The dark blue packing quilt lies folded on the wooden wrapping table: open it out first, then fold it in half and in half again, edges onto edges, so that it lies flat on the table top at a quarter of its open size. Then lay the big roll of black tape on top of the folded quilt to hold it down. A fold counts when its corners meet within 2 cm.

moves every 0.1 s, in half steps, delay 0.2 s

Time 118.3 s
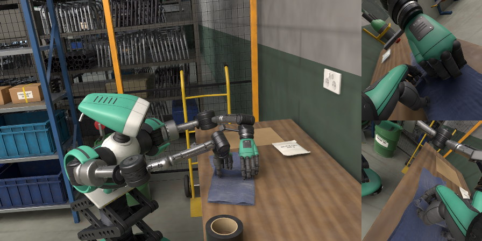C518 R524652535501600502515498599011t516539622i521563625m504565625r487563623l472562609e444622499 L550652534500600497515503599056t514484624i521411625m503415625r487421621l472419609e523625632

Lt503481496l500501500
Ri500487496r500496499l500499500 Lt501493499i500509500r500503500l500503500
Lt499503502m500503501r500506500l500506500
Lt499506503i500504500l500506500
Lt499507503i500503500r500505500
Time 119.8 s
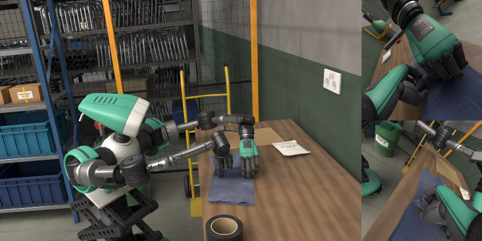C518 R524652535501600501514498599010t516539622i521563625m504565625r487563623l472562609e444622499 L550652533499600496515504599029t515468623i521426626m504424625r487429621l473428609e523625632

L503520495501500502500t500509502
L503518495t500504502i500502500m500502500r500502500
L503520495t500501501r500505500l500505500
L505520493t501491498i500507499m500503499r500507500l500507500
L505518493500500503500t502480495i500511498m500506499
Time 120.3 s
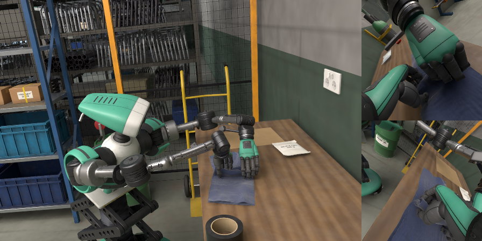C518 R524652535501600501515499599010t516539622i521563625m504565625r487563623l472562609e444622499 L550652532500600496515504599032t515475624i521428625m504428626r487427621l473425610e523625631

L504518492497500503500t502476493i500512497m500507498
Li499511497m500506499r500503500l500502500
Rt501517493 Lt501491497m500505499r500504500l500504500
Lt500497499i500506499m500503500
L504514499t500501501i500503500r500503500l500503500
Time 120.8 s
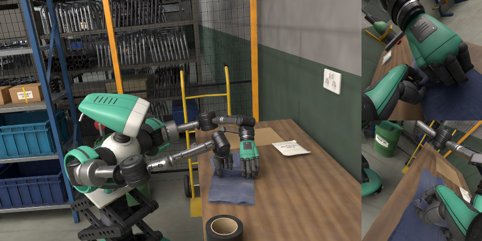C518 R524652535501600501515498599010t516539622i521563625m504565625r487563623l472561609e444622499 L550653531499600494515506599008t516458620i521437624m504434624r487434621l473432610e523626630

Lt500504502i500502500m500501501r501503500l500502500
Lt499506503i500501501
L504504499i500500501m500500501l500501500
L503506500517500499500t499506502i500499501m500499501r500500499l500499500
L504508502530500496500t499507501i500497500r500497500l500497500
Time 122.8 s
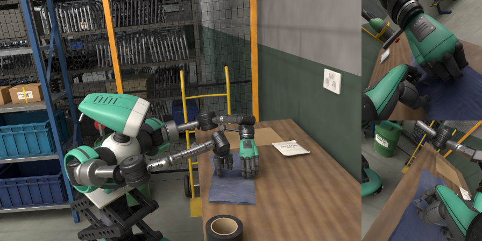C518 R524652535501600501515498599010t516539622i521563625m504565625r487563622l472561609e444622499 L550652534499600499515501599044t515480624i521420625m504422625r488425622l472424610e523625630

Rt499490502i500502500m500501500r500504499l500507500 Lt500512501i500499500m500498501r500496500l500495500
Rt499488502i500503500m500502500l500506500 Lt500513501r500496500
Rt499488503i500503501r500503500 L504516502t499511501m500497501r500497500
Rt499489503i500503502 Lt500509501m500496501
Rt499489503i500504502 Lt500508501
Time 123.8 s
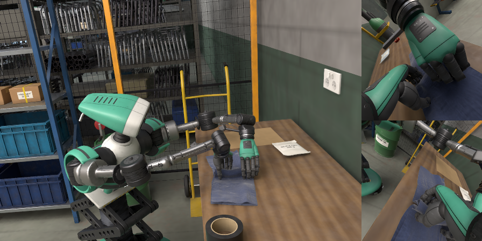C518 R524652535501600501515499599027t515526625i521568625m504569626r487569622l473571609e444622499 L550652533499600499515501599052t515488625i521420626m504421625r488420622l472418610e523625630

R503512495t501490500i501506501m500502500r500503500l500503500 Lt501506500i500496500r500497500
Rt501490500i501506501m500503500r500503500l500503500 Lt501506500i500496500m500492500r500497500l500497500
Rt501491500i500507500m500503500r500503500l500504500 L503514497t500507500i500495500m501491500r500496500l501499500
Rt501492500i500508500m500504500r500504500l500504500 Lt500507500i500497500m501491500r500496500l500496499
Ri500508500m500505500r500504500l500504500 Lt500508499i500497500m500491500r500495500l500496499
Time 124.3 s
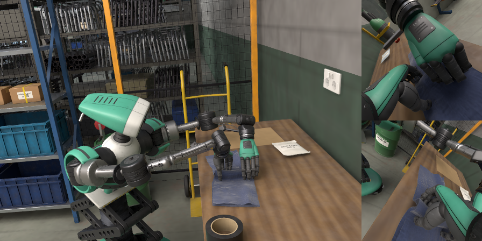C518 R524652535501600500515499599041t514517624i521573626m504572625r487572622l473574609e444622499 L550652533500600498515502599064t515493624i521414625m504414625r488416622l472414609e523626630

Rt501494500i500509500m500506500r500505500l500505500 Lt500508499i500496500m500491500r500495500l500495499
R502512499i500508500m500505500 L503512500501500502500t500508499i500495500m500492500r500495500l500495499
Rt501494500i500509500m500507500r500505500l500504500 L502512499t500508500i500495500m500492501r500495500l500496498
Rt502495500l500503500 Lt500508499i499496499m500492500r500496500l500496498
Rt502494500i500507500m500506500r500505500l500503500 L502514499t500508499i499496500m500492500r500496500l500496498
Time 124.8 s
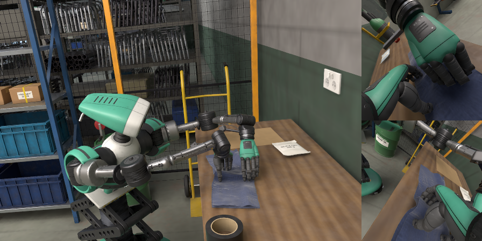C518 R524652535501600501515499599054t514511624i521581625m504579625r487578622l473580609e444622499 L550652533500600498515502599079t515500624i521407625m504405625r488409622l472408608e523626630

R503512497l500503500 Lt500508499i500498500m499492500r500496500l500498499
Rt502494499i500506499m500506500r500505500l500503501 L502514499t500508499m499493500r500496500
Ri500504499 Lt501509498i501498500m499491500r500495500l500498499
Rt501493499i500505499m499506500r500505500l500503500 Lt501507497i500497500m500490499r500495500
R502512496t501494500l500504499 L503514497t501508497m500488499r500495500l500496499
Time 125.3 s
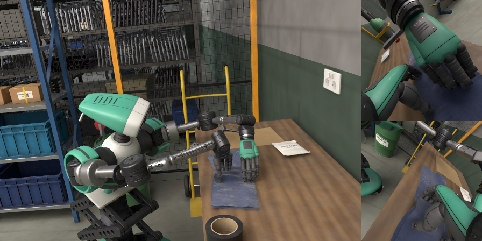C518 R524652535501600501515499599068t515506624i521589625m504588625r487585622l473586609e444622499 L550652532500600498515502599093t515509624i521401625m504399625r487402622l472403606e523626630

Ri500502501 Li500498500
R503512497t500499501i500498501m500502501r500499500l500501500 Lt500503499i500499500l500497499
Rt500508501i500493501m500498501r500495500l500496500 Lt500499500m499497500l500498499
Rt500515501i500490501m500496501 L502512499t500496501m499499501
Rt500523500i500486500m500494500 Lt500495501m499500501
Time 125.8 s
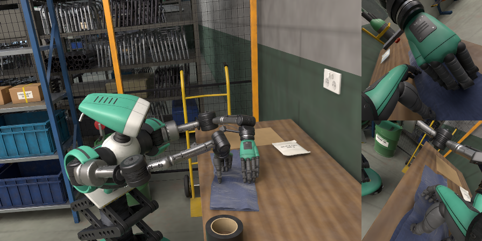C518 R524652534501600501515499599078t516500624i521594625m504591624r487589622l473590609e444622499 L550653532499600498515502599096t516517621i521395624m504391624r487396622l472400605e523626630

Rt500522499i500488500 L502514499t500494502i500502501m499501501
Rt500514499m500496500r500496500l500497500 Lt501493502m500503501
Ri500494500m500495500r500492500l500493500 Lt501493502m500504501
Rt501502500i500494500m500494500r500491500l500491500 Lt502492502m500505502
Rt501500500i500496500 Lt501494501m500506502
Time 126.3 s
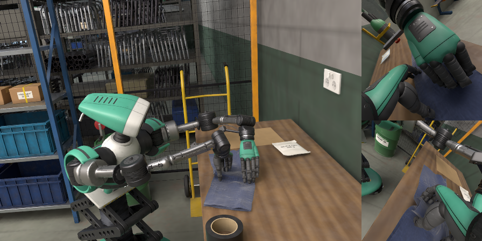C518 R524652534501600500515499599049t515519624i521581625m504584625r487584622l473585609e444622499 L550653532500600497515503599096t515513622i521396625m504390625r487396622l472397603e523626630

Ri500497500r500496500l500496500 Li500501500m500507501
Rt500499500m500498500r500497500l500497500 Lm500508501
Lm500508501
Rr500498500 Lm500508501
Rt500499501 Lm500508501
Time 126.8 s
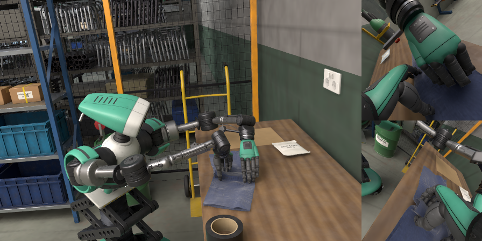C518 R524652535501600501515499599044t515519623i521577625m504579625r487574622l473576609e444622499 L550652532500600498515502599096t516507623i521398625m504393625r487396622l472397603e524626629

Rl500499500 Li500499500m500508501
hold
Rr500499500 Lm500507502
hold
hold
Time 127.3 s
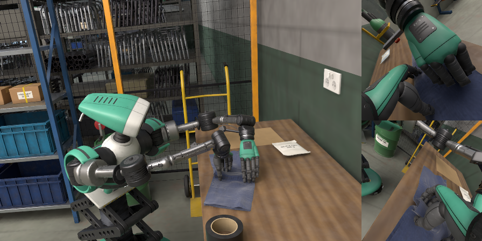C518 R524652535501600501515499599044t515519624i521577625m504578625r487572622l473574609e444622499 L550652532500600498515502599095t516507623i521397625m504396625r487396622l472397603e524626629

Lt501499500
hold
hold
hold
Lt501497501i500501500m500508501r500501500l500501500
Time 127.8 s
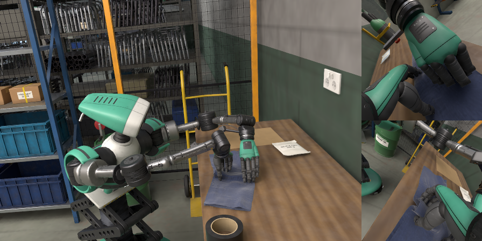C518 R524652535501600501515499599044t515519624i521577625m504578625r487571622l473574609e444622499 L550652532500600498515502599095t516507623i521397625m504397625r487396622l472397603e523626629

Rt501498500r500502500l499501500 L503518500
R502516496t501497500i500501500m500501500r500505500l499505500 L503520500t500496502i500502500m500506500r500502500l500501501
Rt500496500i500502500r500508500l500507500 Lt499497502i500503500r500504500l500502501
Lt499494501i500503500m500504500r500502500l500504503
R503518497t501495501m500501501l500503500 L504522502501500502500t500494501m500502500r500506500l500505503
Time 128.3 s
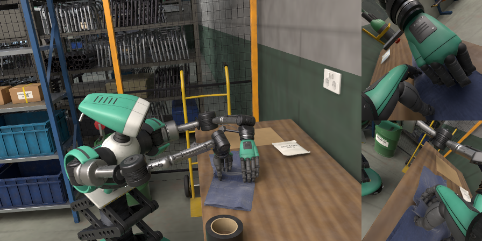C518 R524652535501600501515499599044t514519624i520577625m504578625r487573622l472575609e444622499 L550652532500600497515503599094t516508624i521399625m504399625r487397622l472398604e524626629

Rt501494501i501502501 Lt500484502i500506502m500504501r500505500
Rl500501500 L504520502t500472502i500512502m500508501r500505500
R505518496t501494501 Lt501469501i500514502m500509501r500503500l500502501
Rt502494501i501503500m501501500
R505518496 L506522498t502479498i500509500m500504500r500503500l500502501
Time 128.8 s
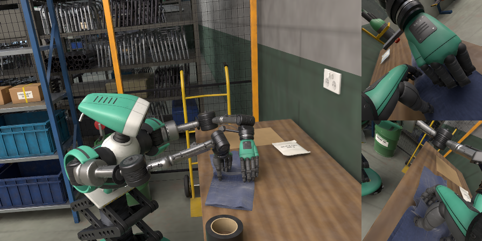C518 R524652535501600501515499599046t514517624i521578625m504578625r487579622l472581609e444622499 L550652532500600498515502599083t514501625i521404626m504402625r487404622l472405607e523626629

Rt502495501 Lt503483497i500510499m500506499r500506500l500504502
Ri501502500 L503520497t503482495i499514498m500510499r500509500l501507502
Rm500501501 L504520499500500503500t502488497i499514498m500511499r500512500l500511501
Rt501500500i500498500m499498500r500497500l500497500 Lt501495499i500511499r500511500
R503516495t500505499m499499500r500494500l500494500 L505518503t500505501i500506499r500506500l499503500
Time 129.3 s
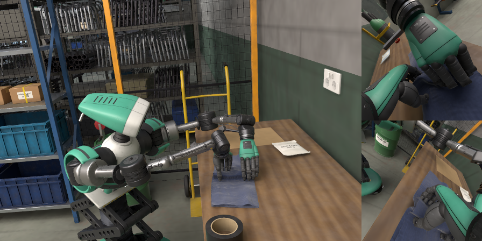C518 R524652535501600500515499599049t515515625i521580625m505579625r487579622l473582609e444622499 L550652532500600498515502599045t515474624i521415626m504413625r488411622l472410609e524626629

Rt501515497i499492499m500496499 L504518502t499511502i500502500m500502501l500501500
Rt502525495i499487499m500494499 L504520502t499516502i500501500r500499500
R504516499t502525495i499486498m500493499r500498500l500498500 Lt499513502i500503500m500504501r500502500l501504500
R504516499t502518495i500487498m500493499r500496500l500496500 Lt500512502
Rt501512497i500488498m500492499r500494500l500493500 Lt500505501m500503500r500503500l500502500
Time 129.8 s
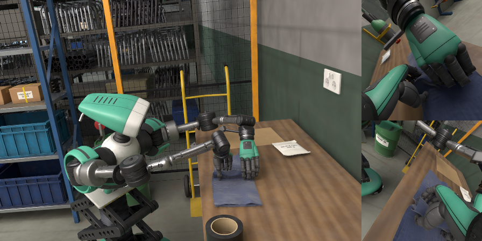C518 R524652534501600501515499599040t515522623i521577625m504577625r487574622l473576609e444622499 L550652531499600497515503599036t515472622i521421625m504420625r488421622l472417609e523626630

R503516495m500493500r500493500l500493500 L504520502501500502500m501500500r500505500l500505500
Rt500508498i500490498l500495500 Lt501493500i500504500m500502500r500505500
R503518495t500509497i500490498m500494499r500495500l500496500 Lt502484497i500509499m500505499l500504500
Rt501510497i500489498m500494499r500495499l500496500 L506520501t503477494i500513498m500507499l500502500
R503518495 Lt503478494i500512498m500508499r500503500l500503500
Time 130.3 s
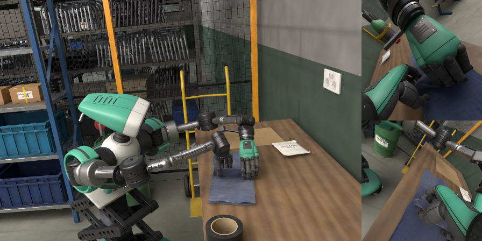C518 R524652535501600502515498599011t517541620i521566624m504567624r487567622l473568609e444623499 L550652532499600497515503599039t514478623i521424625m504422625r488426622l473424609e523626630

Rm500494499 Lt502484495i500512498m500508499r500504500l500504500
Rt501511496i500488497r501496500l500498500 Lt501491497i500510498m500506499r500505500l500505500
Rt501512496m500493498 L505520503i500510498m500506499r500505500l500505500
R503518495l500498500 Lt500492498m500506500r500505500l500504500
Ll500503500
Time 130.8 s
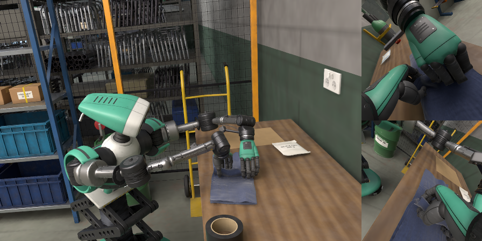C518 R524652535501600502515498599010t517540620i521565624m504566624r487565622l473565609e444623498 L550653531499600496515504599011t517458619i521434624m504430624r488430622l473428609e523626630

Ri500488497r500497499 Lt500491497i499508498m500506499r500504499l500502500
Lt500490496i499508498r500504499l500503500
R503518495r500497499
Lm501506499
Rt501513495
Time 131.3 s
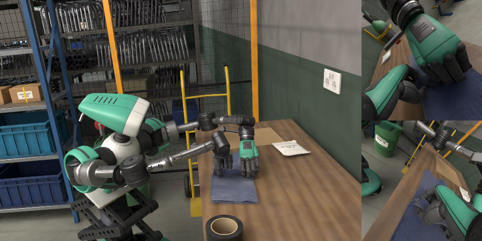C518 R524652535501600502515498599010t517540621i521565625m504565625r487564622l473563609e444623499 L550653532499600496515504599006t518457620i521439623m504433624r487434622l472434609e523626630

L506522501501500502500i500508498r500504500
Lt500490496l500501500
Lt500489496
Li500508498m500506499r501504499
Lr501506498
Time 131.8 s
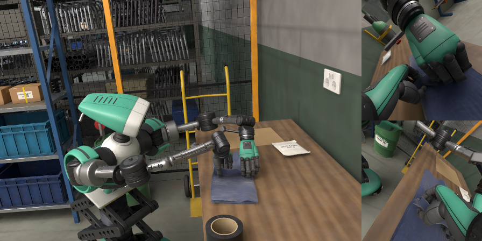C518 R524652535501600502515498599010t517540621i521565625m504565625r487563622l473563609e444623499 L550653532499600495515505599005t518457620i521439624m504434624r487435622l472436609e523627630

R502514493m501493498 L504518499l500501500
R498492491e495486497 L498498494t500488496i499509498m500506499
R492466486501502502500l500499500e491468492 L491474489506500501500i499509497
R485436484t501514495i499488497m500493498r500496499l500498500 L482444484504502499500t500487495m500505499l500501500
R476418483504502499500t501513495i499489497m500494498 L474422480t500486494i500511496m500504499l500502500
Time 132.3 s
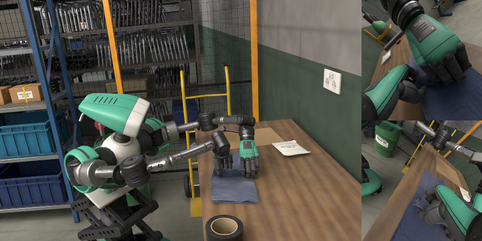C518 R524651534501600501515499599009t517540621i521564625m504565625r487563622l473563609e444622498 L549652531499600496515504599004t518457620i521440624m504436624r487437622l472437609e524626630

R473416483504504499500r500497500l500498500 L472418478504502499500
R477420480506504501500t501513495i500489496m500494498l500498500 L474422474507504499500i500511497l500502500
R474424477507504499500i500488496l500498500 L473426470507506499500m500504499r500502500e491454448
R473424476507506499500m500494498r500498500l500498500 L471426470506504501500t500486494e489454448
R470424473504506499500t501514494r500497499 L469424468504504499500i500512496l500501500e481454448
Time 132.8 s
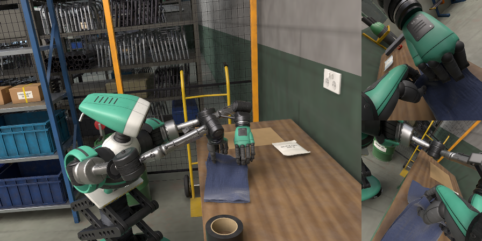C518 R518631530501600505517495598004t516543621i521561625m504561624r487560622l473561609e440612496 L543633526499600501518500598001t518456621i521440624m504439624r488440621l472439609e523618620

R469424474504504499500m500494498 L469424468504504499500t500485494m500504499r500502499
R467432468503504500500l500499500 L467432465504504499500m501505498l500501500
R466432464i499488496 L465432459502504499500l500501500
R462438459501504502500m501494498l500499500 L461438454t500484493i499513496l500501500
R462442459 L461444454500504500500
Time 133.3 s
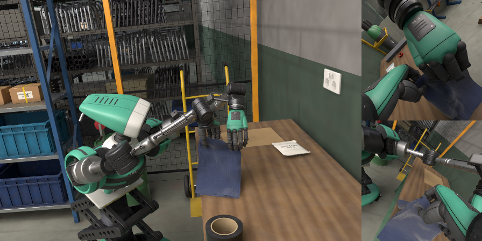C518 R510611523503600510522490597003t516542621i521561625m504561625r487558622l472560609e435605494 L535613518499600505522495597001t518456621i521440625m504440624r487442621l472441609e518605605

R467456468500502500500i500487496l500499500 L466458464l500501500
R477474485t501515494 L477476480m500506498
R501508517498502501500m500494497r501498500e491500489 L503508516i499514495
R524538550l500499500e502512490 L524538550t500483492
R534554562m500493497 L534554565l500501500
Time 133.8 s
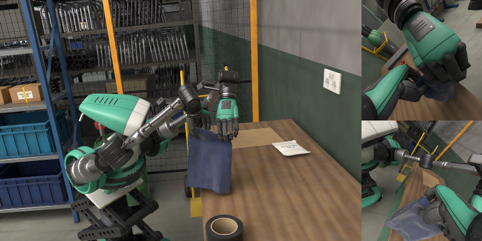C518 R501598514503599510524490597003t516542621i521561625m504560625r487558622l472559610e431599493 L526600508500600506525495597001t518456622i521440625m505440624r487442620l472442609e509598591

R533558563 L533558563498502501500e537538581
R526560558499500498500r500498499 L526560558
R522560556497500500500 L524560558497500500500
R521562555497500500500 L522562559496500501500
R522562556497500500500e514518504 L523562561497500503500
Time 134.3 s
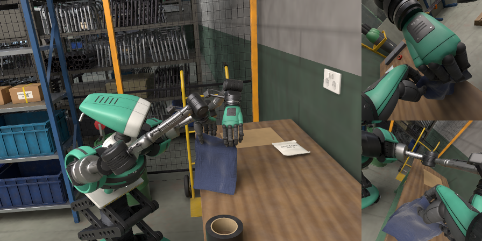C518 R509611529502600509524491597003t516542621i521561625m504560625r488557622l472558610e433605491 L533613522500600505525495597001t518456622i521440625m504441625r487443620l472443609e519606610

R524562558496500501500 L524562558497500503500
R524560558496500501500 L524558558496500501500
R525558560497500500500 L524556562496500501500
R526554561497500500500e519500531 L526554564496500501500
R526552564496500501500e516488539 L527554566m500506498
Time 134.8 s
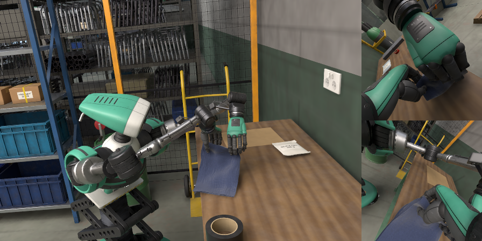C518 R514626542501600505524494597003t516542621i521561625m504560625r487557622l473558610e438610494 L539628537499600501525499597001t518456622i521440625m504441625r487442620l472443609e522618630

R526550564494500499500 L525550567497500503500
R527550566 L527548568e481520556
R528542567 L528542567498500501500t500482492
R524534558t501516493 L524532558
R518524547 L519524549
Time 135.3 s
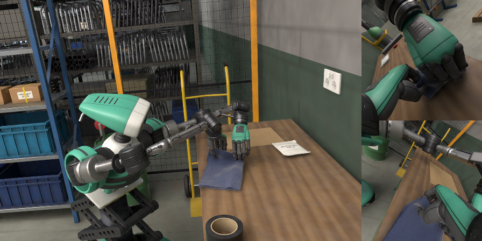C518 R522642561500600502524498597003t516542621i521561625m504560625r487557622l473558610e444612505 L547644556498600497525503597001t518456622i521440625m504441625r487442620l472443609e518627647

R513516536i499486495 L513518538i499515495l500501500
R510512528 L510514528
R505508516 L505508516
Lt500480491m500506498
hold
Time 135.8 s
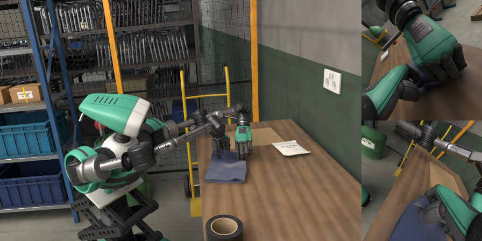C518 R527649573500600502524498597003t516542621i520561625m504560625r487558622l472558610e449616516 L552650568498600496524504597001t518458623i521441625m504442625r487442620l472444609e515629655

hold
R501502502t501513495i500488496m500494498r500499500 L503502503t500482492i499512496m500504498r500500501l500499500
R502500506t500503499i500493498m500498499r500501500l500503500 L502502506t499492497i499507498m500502499r500499501l500497500
R502500506t499487503i501504500m500506500r500508499l500510500 L503500507t498509501i500496500m500494500r500493501l500492500
R502500506t499488503i501501500m500503500r500505499l500506499 L502500509t497508501i500499500m500498500r500498501l500494500
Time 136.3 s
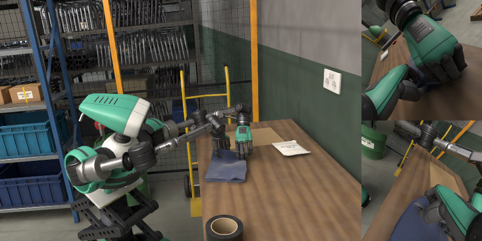C518 R527649574501600502524498597003t516542621i520562625m504560625r487558622l472558610e450616516 L552650569498600497525504597001t518458623i521441625m504442625r487442620l472444609e514630655

R502498506t499482503i501507500m500508500r500509499l500510499 L502498509t497515501i500492500m500492500r500492501l500492500
R499496506t499492501i500502500m500502500r500503500l500502500 L501496507t498508501i500496500m500499501r500499500l501497500
R499496506t500492500i500507500m500506500r500507500l500507500 L501496507t499509500i500491499m500494500r500493500l501493500
R501496507t500499500i500501500m500501500r500502500l500501500 L501498507t500502500i500497500m500498500r500498500l500497500
R502496506t500495500i500506500m500506500r500507500l500507500 L502498506t500506500i500494500m500492500r500493500l500492500
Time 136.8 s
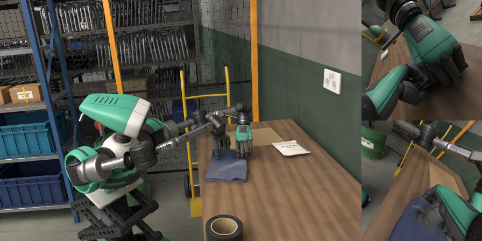C518 R528649576500600502524498597026t515526624i521567625m504567625r487567621l473569609e450616518 L553650571498600497525504597020t515471624i521436625m504436625r487435622l472435609e514630656

R499492506t500499500i500502500m500502500r500502500l500502500 L502492506t501502500i500499500m500497500r500498500l500497500
R494468502499502498500t500493500i500507500m500507500r500507500l500507500e494476502 L503468503t501507500i500494500m500493500r500493500l500492500
R488442494501504494500t500494500i500506500m500506500r500505500l500506500e487464484 L506442501t500508500i500493500m500493500r500492500l500492500
R479438468504508486500l500505500e472464430 L514432504502496499500t500507500
R470454440505514478500e450470384 L523438510502492499500
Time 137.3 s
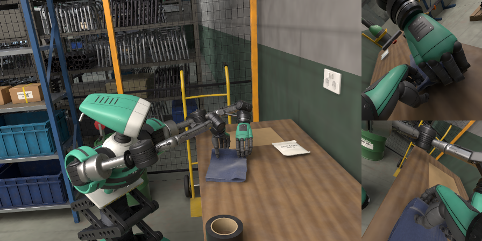C518 R528646577501600501525498597035t515522624i521572626m504572625r487573621l473575609e450614520 L553647573498600497525504597032t515477624i521430625m504429625r487429622l473427609e514629656

R468472418507518474500e433478369 L528456513503490497500
R468484413507518471500e426488380 L528472516504486499500
R473494412507518471500e422500393 L529482517504484499500
R475498412507518471500e419508406 L528484516503484497500
R477498411507518471500e418512420 L525482516503486497500
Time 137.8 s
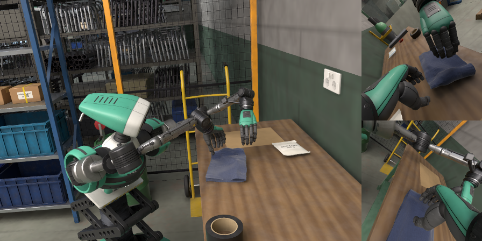C518 R522635563519598504534489593046t515517624i521577626m504577625r487577621l473580609e435607493 L559633575499600498519502598045t515483624i521423625m504423625r487422622l473420609e516625651

R478502412506518472500e418516430 L525480516502486499500
R483510411506518472500e418524440 L526482513500486500500
R487514410507518471500e422532447 L524480511500488500500
R487518410507518471500e422536455 L522482511502488499500
R490526411506518472500e427536464 L522482511502486499500
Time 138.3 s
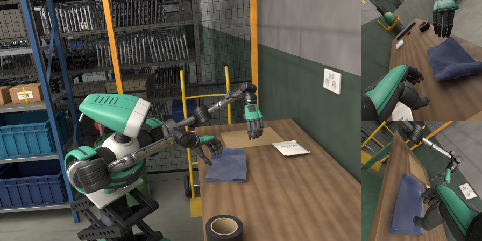C518 R517635537549587505545470584046t515517624i521577626m504577625r487577621l473580609e413610471 L567628580499600500503500600045t515483624i521423625m504423625r487422622l473420609e517623649

R494530410506518472500e433538471 L520482509499486498500
R495536411506518472500 L519484511499488498500
R497536420506516475500 L518490509500490500500
R501530435504512479500 L514490504500492500500
R503518462501508489500 L507494502502494499500
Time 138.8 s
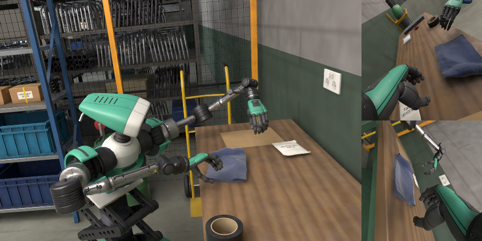C518 R515640515569572501548453574046t515517624i521577626m504577625r487577621l473580609e393621462 L572624582500600500492500600045t515483624i521423625m504423625r487422622l473420609e517620647

hold
R500498500
R500498500500500500500
R500500500
R497500503 L496500498t500502500i500498500m500498500r500498500l500498500
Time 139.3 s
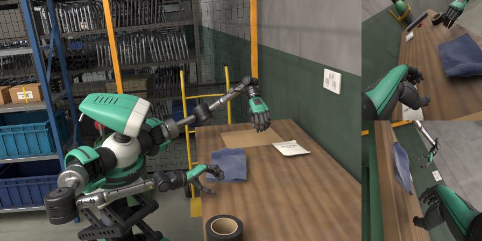C518 R516645503577563496548446569046t515517624i521577626m504577625r487577621l473580609e388627460 L575622583500600501487499599045t515483624i521423625m504423625r487422622l473420609e518620646

R481498518500498500500 L479502493497506500500t500507500i500493500m500493500r500493500l501496500
R465494533502496499500e477478500 L460506489493514501500t500507500
R457494545502494499500e474466503 L446508487492518499500l500496500
R454496552500492500500e475460504 L439512482492518499500l499496500
R454496560500492500500e480488501 L438514480491518502500
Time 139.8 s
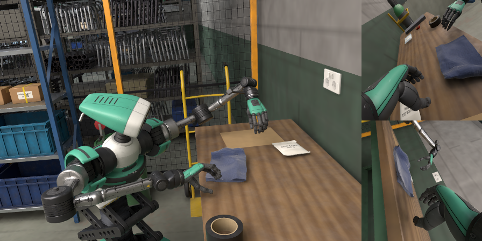C518 R512644506578563498546445569046t515517624i521577626m504577625r487577621l473580609e386625460 L571623582500600498492502600056t515488624i521418625m504418625r487417622l473417609e517621649

R455500569500492500500 L435518480491520502500l500499500
R464506570501492502500 L438524480491520502500
R474502573500490500500 L444520481491520502500
R483510578500490500500 L450522486494518502500
R491514579500490500500 L457522488494514502500
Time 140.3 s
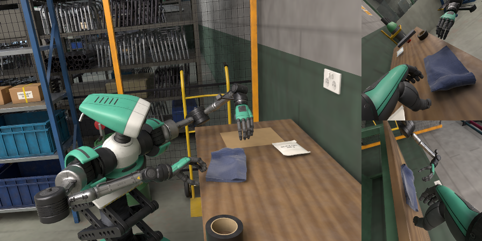C518 R501644523578563504541445573046t515517624i521577626m504577625r487577621l473580609e382626460 L554628576500600491509509599059t515491624i521416625m504416625r487415622l472413609e513626657

R501516568502492499500 L466522489494510502500
R505514557502494499500 L472520491496510501500
R503510536500496500500 L483512495
R501504514500498500500
hold
